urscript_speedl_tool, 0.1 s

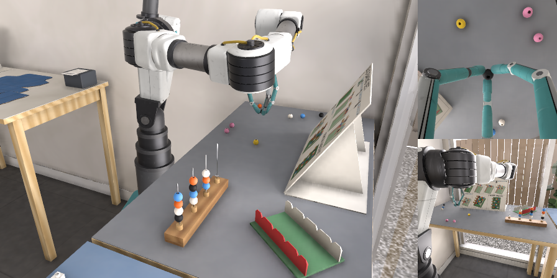R 186 396 1071, 1 100 1, -10 -1 100, 13, tips 0 -10 199, 11 7 199, -13 7 199. Base. Camera 1283, 0 43 91, 100 0 0

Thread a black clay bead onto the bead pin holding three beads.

speedl(in_tool([0.121, -0.201, -0.063, 0.00, 0.00, 0.00]), a=5)
rq_move(255)
set_thumb([0.000, 0.000, 0.000])
set_index([0.000, 0.000, 0.000])
set_middle([0.000, 0.000, 0.000])
set_base([0.000, 0.000, 0.00])
